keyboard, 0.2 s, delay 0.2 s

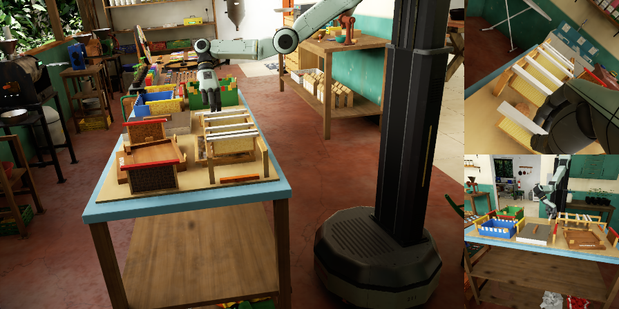R -108 449 1486, -1 100 -1, 11 -1 -99, 13, tips 20 42 148, 30 74 150, 8 74 150, -14 52 68. Base. Camera 1403, -3 40 91, 100 8 0

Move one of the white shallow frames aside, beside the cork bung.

> f7 x13 thumb -1 -2 1
